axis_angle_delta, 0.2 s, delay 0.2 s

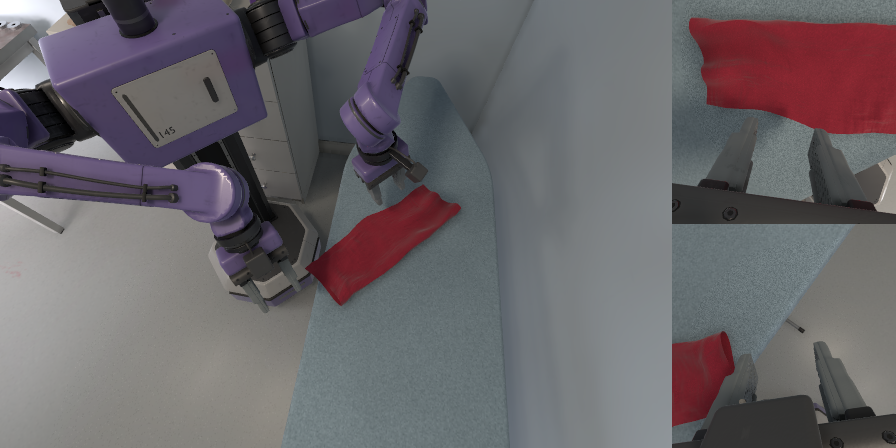R 549 -34 989, 51 0 -86, 1 -100 1, 54. L 484 264 977, 12 20 -97, -4 -98 -20, 47. Camera 745 -19 1512, -42 24 -87, 56 83 -4

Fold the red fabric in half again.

right position: 2.0 -10.5 3.4; rotation: 0.02 0.55 0.83 7.0; gripper: 5.9
left position: -1.3 -10.8 1.1; rotation: 0.83 -0.45 -0.34 17.3; gripper: 5.0
